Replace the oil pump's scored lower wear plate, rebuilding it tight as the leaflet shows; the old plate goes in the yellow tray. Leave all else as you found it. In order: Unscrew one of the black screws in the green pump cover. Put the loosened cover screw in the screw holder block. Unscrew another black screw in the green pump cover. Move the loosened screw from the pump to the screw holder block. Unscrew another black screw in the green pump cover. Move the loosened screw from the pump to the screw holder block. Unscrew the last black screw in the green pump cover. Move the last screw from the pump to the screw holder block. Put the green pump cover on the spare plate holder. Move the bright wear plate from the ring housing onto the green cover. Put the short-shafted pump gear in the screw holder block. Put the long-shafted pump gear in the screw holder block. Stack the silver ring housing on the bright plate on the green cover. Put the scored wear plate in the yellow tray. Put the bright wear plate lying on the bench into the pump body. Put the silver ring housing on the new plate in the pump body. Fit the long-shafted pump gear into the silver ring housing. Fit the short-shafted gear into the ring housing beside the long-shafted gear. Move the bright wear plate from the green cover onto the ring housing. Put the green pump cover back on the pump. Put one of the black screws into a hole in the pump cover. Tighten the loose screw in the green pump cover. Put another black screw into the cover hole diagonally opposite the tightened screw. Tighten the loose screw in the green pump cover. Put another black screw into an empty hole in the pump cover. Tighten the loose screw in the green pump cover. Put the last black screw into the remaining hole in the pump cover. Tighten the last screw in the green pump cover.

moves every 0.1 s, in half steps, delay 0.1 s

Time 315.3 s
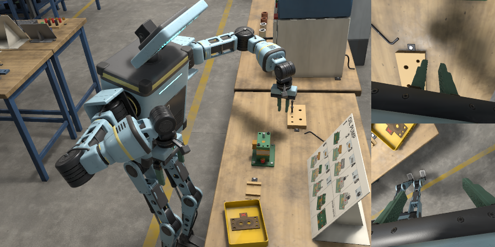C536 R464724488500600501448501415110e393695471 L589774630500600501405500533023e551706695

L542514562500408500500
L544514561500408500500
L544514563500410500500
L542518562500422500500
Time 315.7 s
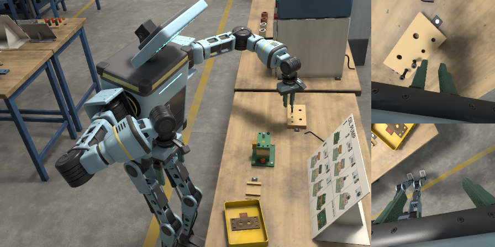C536 R464724488500600501448501415110e393695471 L599778646500600500411500455023e548708701

L537522556500436500500e495502510
L527528540500462498500e498502504
L515528523500484498500
L509516509
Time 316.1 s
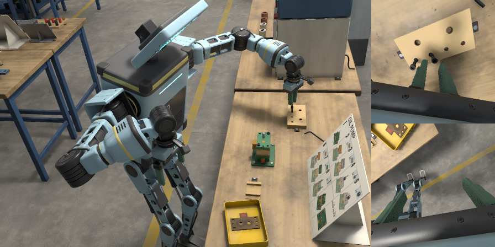C536 R464724488500600501448501415110e393696471 L605783655500600500429500430023e547709702

hold
hold
hold
L496506494524500495500
L493512490544500491500
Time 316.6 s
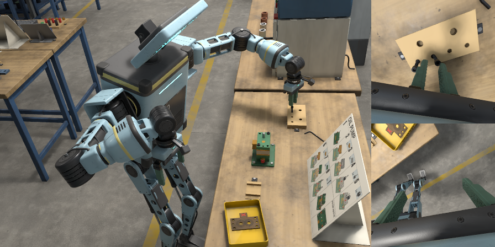C536 R464724488500600501448501415110e393695471 L606784656500600500429500429023e547710702

L495516486532502494500
L498520492512500497500
L498514500
hold
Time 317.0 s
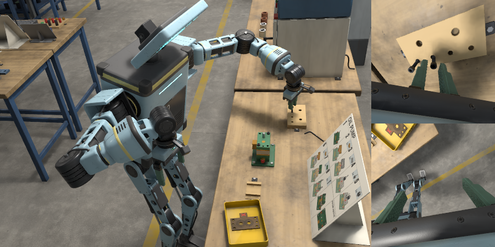C536 R464725487500600501448501415110e393695471 L604788654505598521430518431023e551711695

L500500498
hold
hold
hold
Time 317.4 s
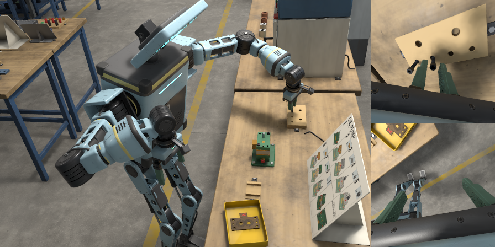C536 R464724488500600501448501415110e393695471 L604788653505598521430518431023e551711695

L500500500500500500477
hold
L500500500
hold
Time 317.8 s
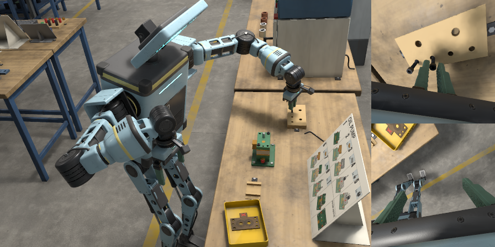C536 R464724488500600501448501415110e393695471 L604788653505598521430518431013e551711695

hold
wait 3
L498482496
L498462492
L493446484500498500500
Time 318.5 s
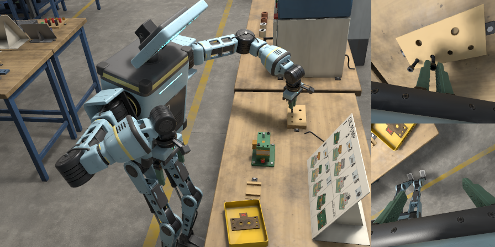C536 R464724488500600501448501415110e393695471 L604785653505598521430518431012e551710695

L484442475498492500500
L471450450496474496500e505478490
L457462426494456492500
L451470415494444492500
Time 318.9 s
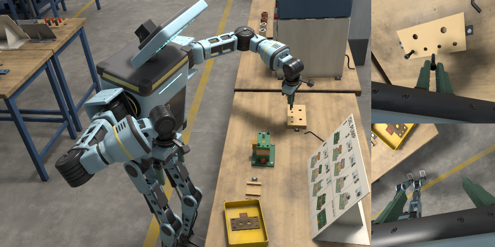C536 R464724488500600501448501415110e393695471 L598773642505598519445518419012e552705693

L451474413492438493500
L449476413490434493500
L449476413490432493500e514490461
L451476415492432493500e513488455
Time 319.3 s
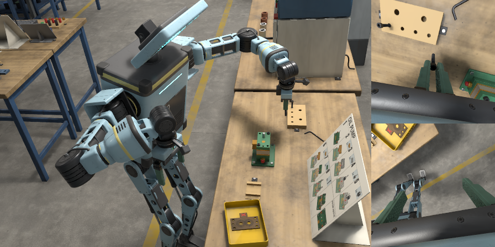C536 R464724488500600501448501415110e393695471 L587768623503599514491514401012e555704685

L451474413492432495500e513490451
L451474413490432495500e511490449
L451476415490432497500
L451474413490432497500
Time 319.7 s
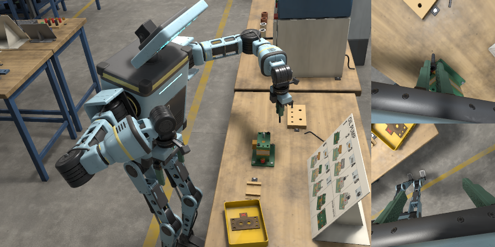C536 R464724488500600501448501415110e393695471 L577762603502600508541506409012e558702674

L451478413492432498500
L451480413492432498500
L451480413492434500500e500488434
L453488421494448500500e498488434
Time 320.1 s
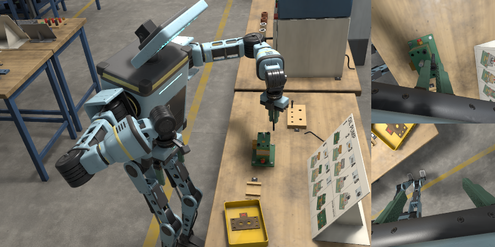C536 R464724488500600501448501415110e393695471 L566757584500600502581501441012e559701659

L460496432496466500500
L473512454498482500500
L486518473498492500500
L495514488
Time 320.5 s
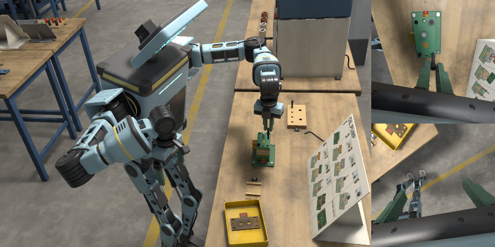C536 R464724487500600501448501415110e393695471 L560758573500600500589500455012e558701650

L498506498
hold
hold
L502506500494500502500
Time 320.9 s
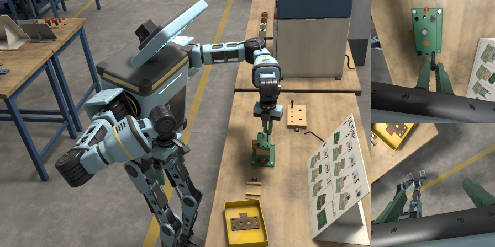C536 R464724488500600501448501415110e393695471 L560760572500600500590500456012e558702649

L502512500488500505500
L502518500
L500522500
L500524498
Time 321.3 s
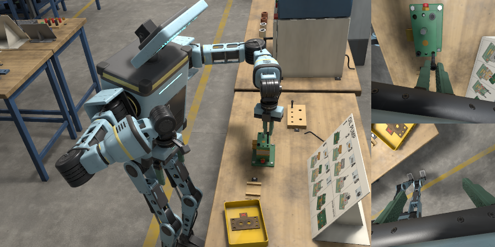C536 R464724488500600501448501415110e393695471 L560763572498600495590500456012e559705652

L500518498
L500510500
hold
hold
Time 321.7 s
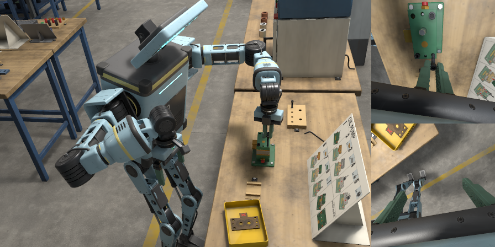C536 R464724488500600501448501415110e393695471 L560766572498600495590499455012e559706652

hold
L500516500
L500532500
L500540500
L502538500e500512500
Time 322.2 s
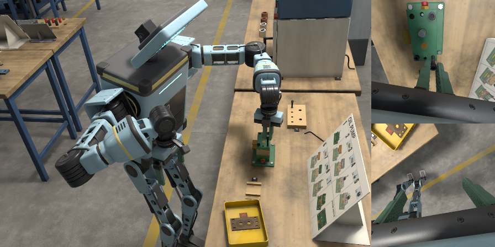C536 R464724488500600501448501415110e393695471 L560770572498600495590500455012e559708651

L500534500
L500524500
L500514500
hold
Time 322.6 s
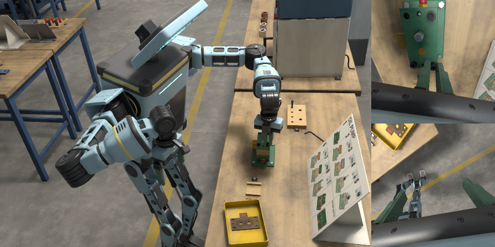C536 R464724488500600501448501415110e393695471 L560777572498600495589500455012e559711651

hold
hold
L502504498498500500510
L502504498498500500508
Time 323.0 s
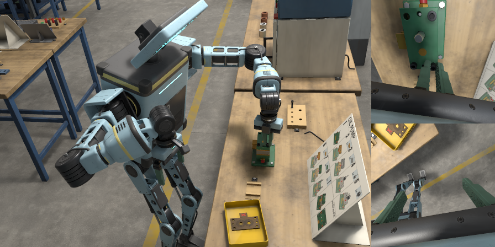C536 R464724488500600501448501415110e393695471 L560777572498600495590500455013e559711651

hold
L500498500
hold
hold
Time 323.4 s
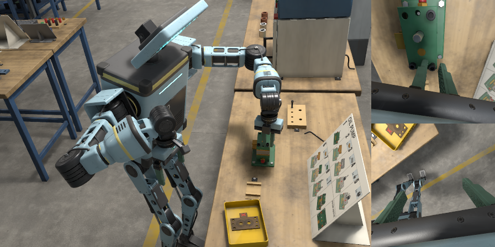C536 R464724488500600501448501415110e393695471 L560777572498600494590499455020e559711651

hold
hold
hold
L500496500506500496500
L500492500512500493500
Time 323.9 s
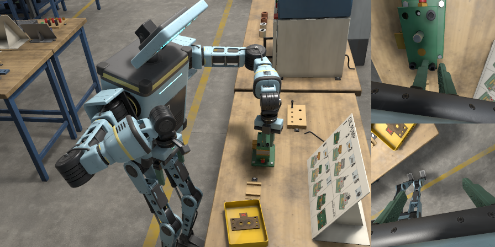C536 R464724488500600501448501415110e393695471 L560777572498600495590499456020e559711651

L500494500
hold
hold
hold
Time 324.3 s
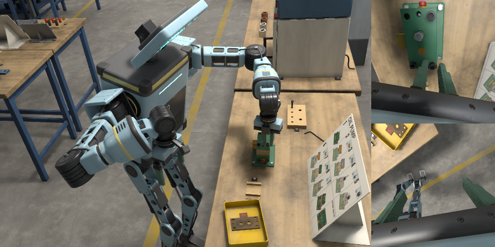C536 R464724488500600501448501415110e393695471 L560776572500600499590499455020e558710649

L500500500500512500480
L500500498502530500500
L502500498500562500500
L502500498500594500500e500494498
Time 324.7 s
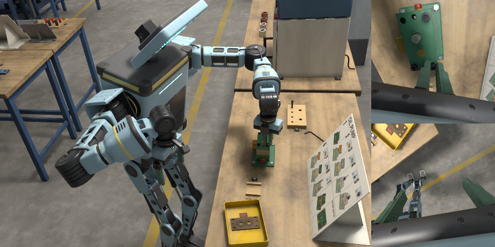C536 R464724488500600501448501415110e393695471 L560776572500600500576500435012e558710648

L502500498500610500500
L502502498500614498500
L502500500498614500500e500496500
L502500500500612500500
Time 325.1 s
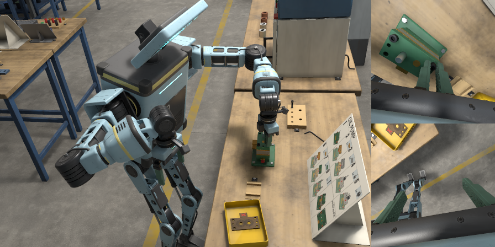C536 R464724488500600501448501415110e393695471 L560776572500600500512500401012e558710648

L502502500500612500500
L502502500500612498500e500496500
L502502502500612498500
L502502502500612500500
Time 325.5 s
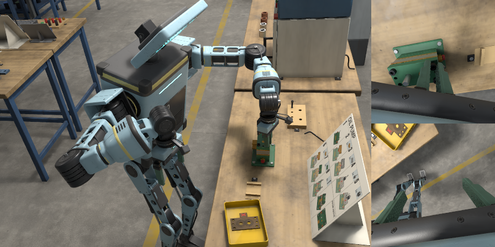C536 R464724488500600501448501415110e393695471 L560776572500600499433500426012e558709648

L502502502500612500500e500496500
L502502502500612498500
L502502502500612498500
L504502504502612498500e500498498
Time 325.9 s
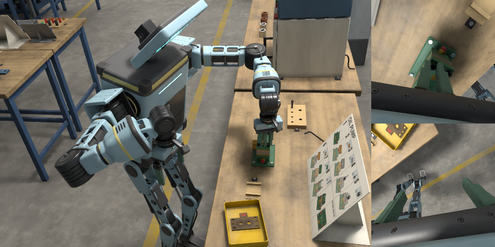C536 R464724488500600501448501415110e393695471 L559776572500600499401500513012e558709648

L504502504502612498500
L504502504500612498500
L506502502500612498500e500496500
L506502502500612498500
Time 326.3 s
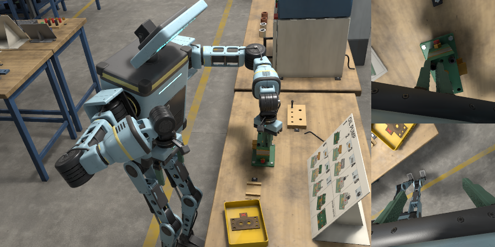C536 R464724488500600501448501415110e393695471 L559776572499600499436500577012e558709648

L506502502500612498500
L506502502500612498500e500496500
L506502502500612498500
L506502500498612498500
